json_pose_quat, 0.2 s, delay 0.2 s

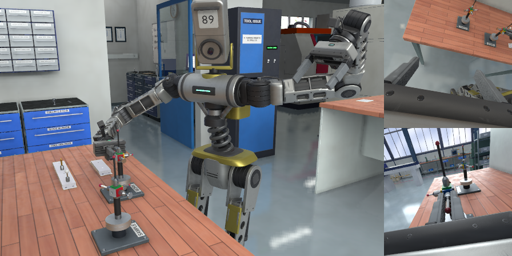R 490 -80 136, 35 94 0, 94 -35 4, 12. L 239 491 400, 61 -29 -74, -37 -93 6, 110. Base. Camera 1138 839 486, -73 -64 -23, -66 75 -1
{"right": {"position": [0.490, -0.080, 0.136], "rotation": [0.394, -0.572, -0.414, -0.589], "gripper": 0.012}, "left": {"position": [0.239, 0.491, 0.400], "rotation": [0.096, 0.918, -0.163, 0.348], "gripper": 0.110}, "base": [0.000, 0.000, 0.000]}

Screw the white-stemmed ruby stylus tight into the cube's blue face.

{"right": {"position": [0.489, -0.079, 0.137], "rotation": [0.562, -0.672, -0.213, -0.433], "gripper": 0.008}}
